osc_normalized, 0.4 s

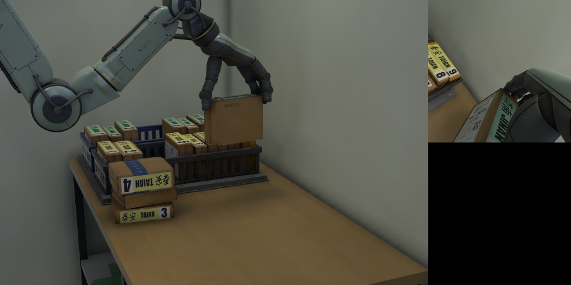R 658 -84 242, 4 -18 -98, 99 11 2, 115, tips 20 -24 141, 28 132 145, 6 129 148, -16 126 145. Base. Camera -22 -1221 521, 46 84 -27, 88 -48 -1

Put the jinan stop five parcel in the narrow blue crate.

[-0.080, 0.693, -0.003, -0.009, 0.003, 0.597, -1.00, 0.000, 0.000, 0.000, -0.002, -0.010, 0.000, -0.002, -0.007, -0.002, 0.000, 0.000, 0.000, 0.000, 0.000, 0.000]
